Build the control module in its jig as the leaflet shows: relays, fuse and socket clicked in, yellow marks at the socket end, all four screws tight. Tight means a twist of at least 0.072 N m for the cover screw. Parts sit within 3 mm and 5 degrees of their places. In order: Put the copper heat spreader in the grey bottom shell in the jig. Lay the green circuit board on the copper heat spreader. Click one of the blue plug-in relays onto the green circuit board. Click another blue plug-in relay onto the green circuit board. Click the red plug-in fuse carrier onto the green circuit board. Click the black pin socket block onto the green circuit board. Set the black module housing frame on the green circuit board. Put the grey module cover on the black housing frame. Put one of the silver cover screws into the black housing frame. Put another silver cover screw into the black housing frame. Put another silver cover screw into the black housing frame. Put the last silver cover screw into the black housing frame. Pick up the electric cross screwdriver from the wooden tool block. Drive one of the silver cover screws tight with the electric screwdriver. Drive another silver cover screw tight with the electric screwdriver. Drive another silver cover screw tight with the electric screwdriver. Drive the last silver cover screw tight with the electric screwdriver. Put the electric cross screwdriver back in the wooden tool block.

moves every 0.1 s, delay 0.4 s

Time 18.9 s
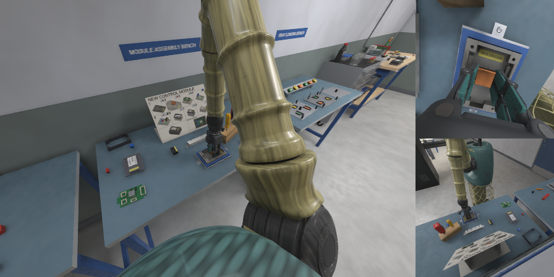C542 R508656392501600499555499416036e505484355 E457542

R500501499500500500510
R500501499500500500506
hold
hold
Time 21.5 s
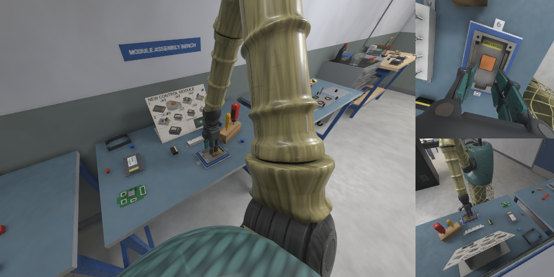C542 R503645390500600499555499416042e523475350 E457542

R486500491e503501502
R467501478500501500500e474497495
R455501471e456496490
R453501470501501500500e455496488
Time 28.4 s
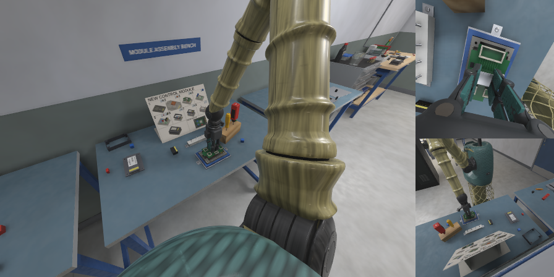C542 R507646392500600499554500416025e539478355 E457542

R500501499
hold
R499500500
hold
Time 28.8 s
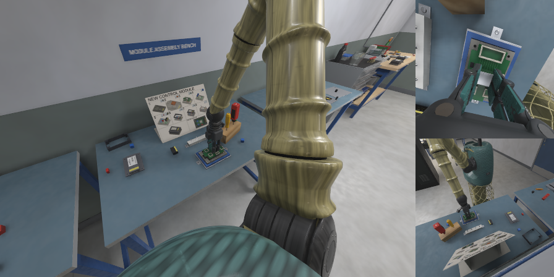C542 R507648392501600499555499416025e538480356 E457542

hold
hold
hold
hold
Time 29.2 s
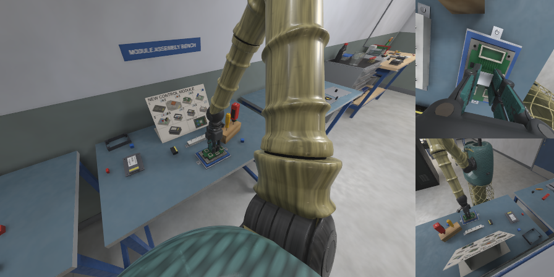C542 R507648392500600499555499416025e538480357 E457542

R500499499
R501499499
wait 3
R499503498
R499506498
R499507499
R500506499500500501500
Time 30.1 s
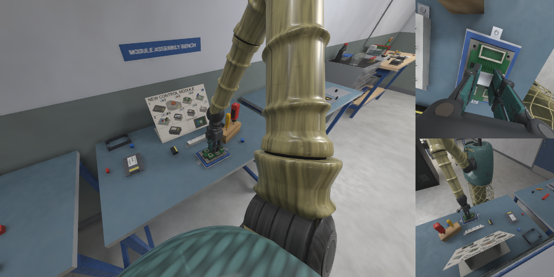C542 R508648392500600499555499416025e538480357 E457542

R500505499
R500504499
hold
hold
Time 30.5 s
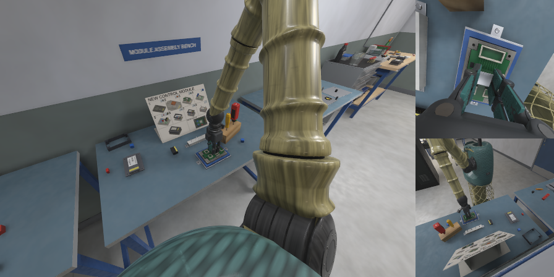C542 R507651392501600499555499416025e536481358 E457542

R500500500
hold
hold
hold
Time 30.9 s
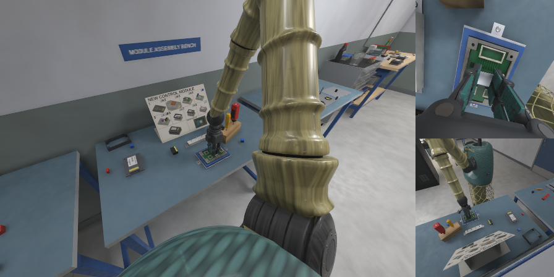C542 R507653391500600499555500416025e536482359 E457542

hold
R499499499
hold
hold
R500500500
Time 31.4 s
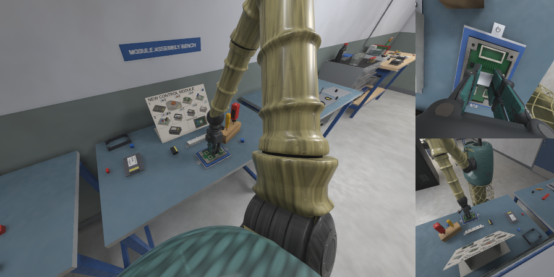C542 R507653392500600499555500416025e536482359 E457542

hold
R500500500500500500511
hold
hold
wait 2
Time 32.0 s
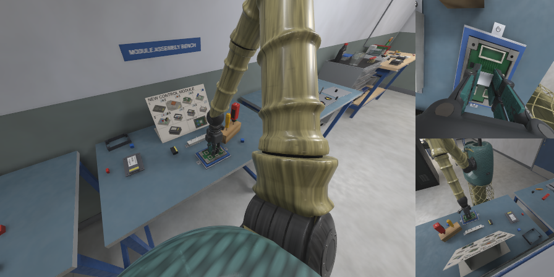C542 R507653392500600499555499416025e536482360 E457542

hold
R499488499
R496478500e511486486
R483480501501495500500e504491490
R467489503500489499510
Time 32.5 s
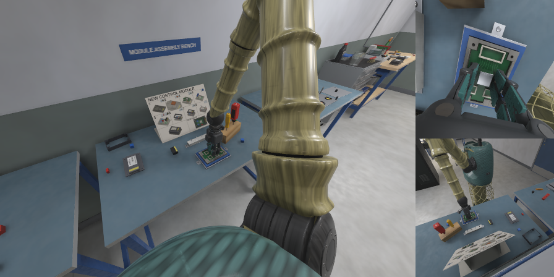C542 R507653392500600499555500416036e536482360 E457542

R455497506500486499500
R449500507500484500500
R448500506500483501500e482512513
R448500506500483501500e483514514
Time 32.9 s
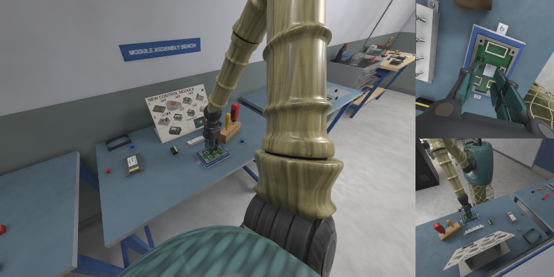C542 R499645393500600500562500421036e536479356 E457542

R447501507500483501500e481515513
R447501507500483501500e480516512
R446501506500483501500e479517512
R447500506501483501500e479518512
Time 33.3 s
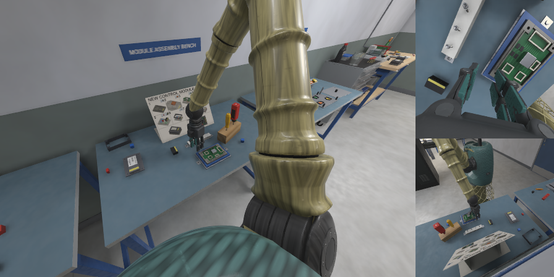C542 R480646395500600500577499437039e528482359 E457542

R448501507501483501500e479519512
R448501507500483501500e478520512
R448501506500483501500e477521511
R448501506500483501500e476521510
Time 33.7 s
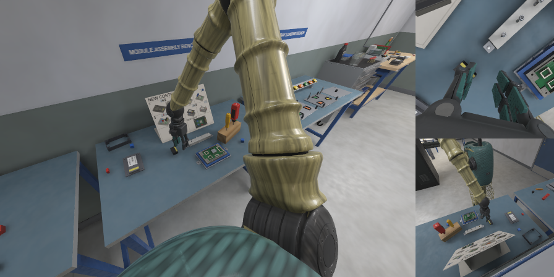C542 R456646398500600499591499459046e519489364 E457542

R449501507501483501500e475522509
R448500507501483501500e474523508
R448501507500483500500e473524507
R448501506500483500500e472526506
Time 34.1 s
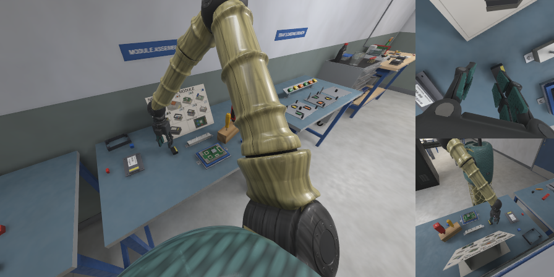C542 R433647401500600499599500484046e508498369 E457542

R449501506501484501500e472526504
R449501507501484501500e471527503
R452501506500484501500
R458501505500486501500
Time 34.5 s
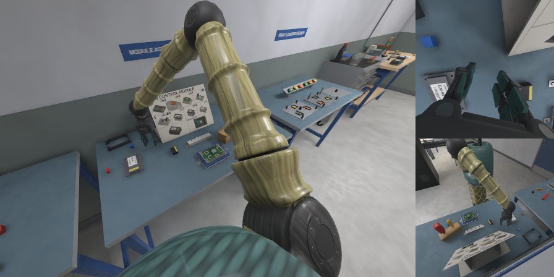C542 R407647405501600499599499514046e493511374 E457542

R467501504501489501500
R475500503501492501500
R484500501501495501500
R492500501
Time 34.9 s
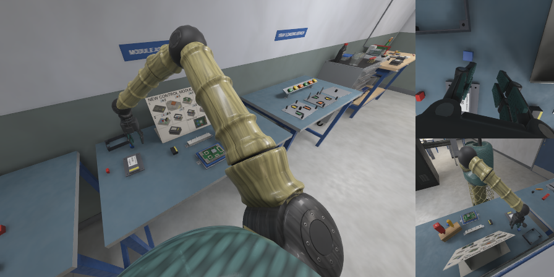C542 R388648407501600499594500535046e483521374 E457542

R497500500500499501500
R499499500
hold
hold
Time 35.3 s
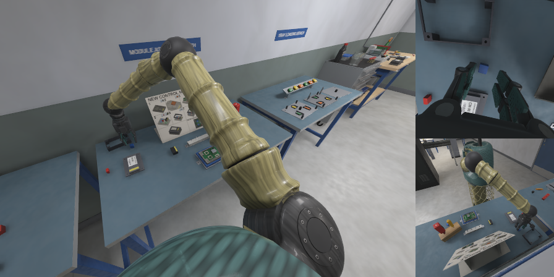C542 R378648408500600500589500545046e475527373 E457542

hold
R499508501
R497516502501500499500
R497518501
R498514500e497511503
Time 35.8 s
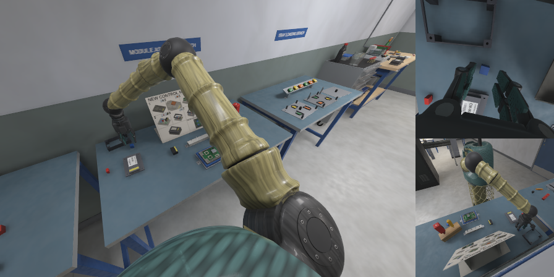C542 R378648408499600500589501546046e475528373 E457542

R500510500
R500507501
R499503500
hold
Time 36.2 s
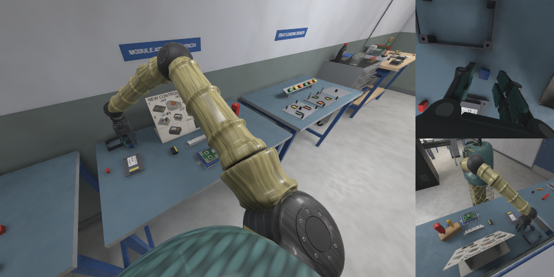C542 R377654409501600500589499546046e472532374 E457542

hold
R501499500500499500467
hold
R500500500500500500500
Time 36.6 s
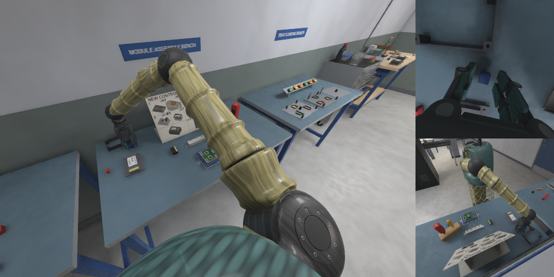C542 R376657409500600500589499545046e472534374 E457542

hold
hold
hold
R501489500
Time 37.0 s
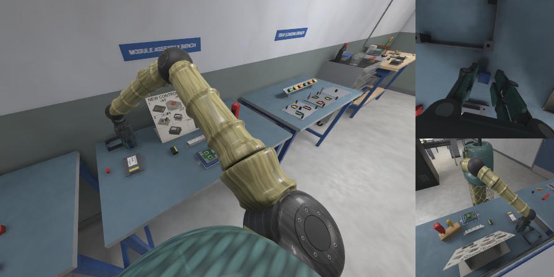C542 R377657409500600500589499546021e472534374 E457542

R505479499
R522481496
R539491493500499500500
R548495492e538476508
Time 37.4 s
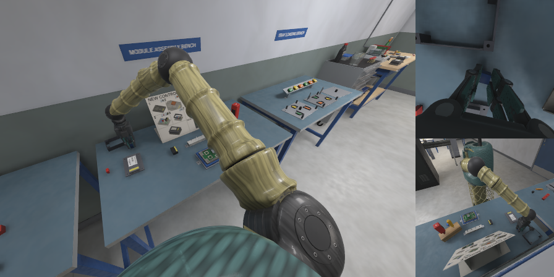C542 R377656409500600500589499546021e472534374 E457542

R551496491499499499500e540478508
R551497491499498499500
R552497492
R552496492
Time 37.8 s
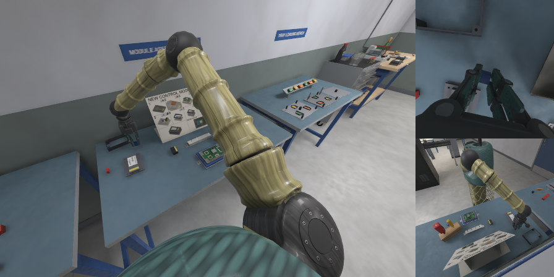C542 R389650407500600501588500547021e480524375 E457542

R553496492500499499500e541482501
R553497492500498499500
R552497492
R551496492499499499500e540486498
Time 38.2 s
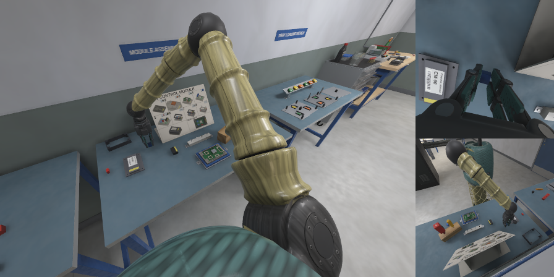C542 R414648403500600501588500548021e502512377 E457542

R551496492e542488498
R552497492500499499500e542489496
R552497492500498499500
R552497492
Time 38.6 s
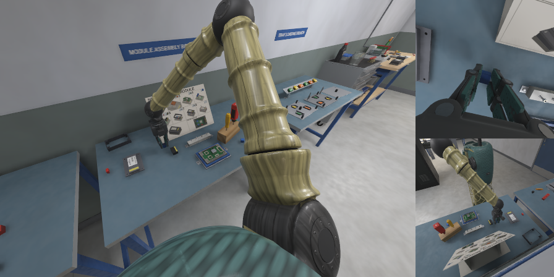C542 R435647400499600501587500550021e516506377 E457542

R552496492500499499500e543491491
R552496492500499499500e545493490
R552497493500499499500e544493488
R548497493500499499500e540494487
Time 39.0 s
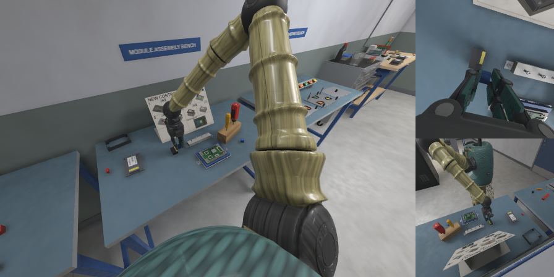C542 R458646397499600500585500552021e535500375 E457542

R545497493500499499500e538495487
R538499494500499498500e530497489
R530502496
R517505499
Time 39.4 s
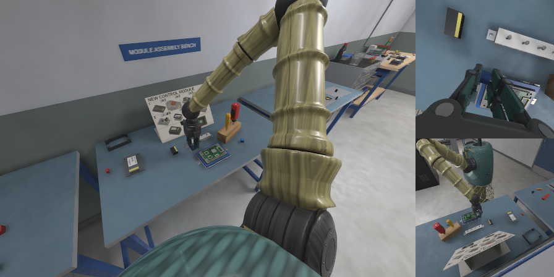C542 R483644393499600500585501553021e560496369 E457542

R507507499
R502507500
R500504500500499500500
R499502500
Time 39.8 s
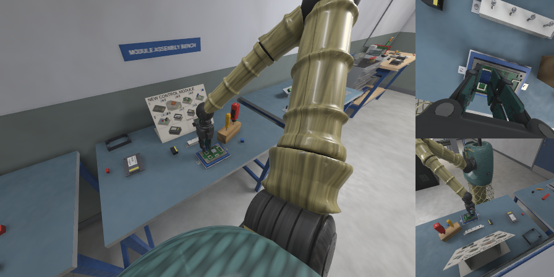C542 R496645391500600500584500554021e570496365 E457542

hold
hold
R499500499
hold
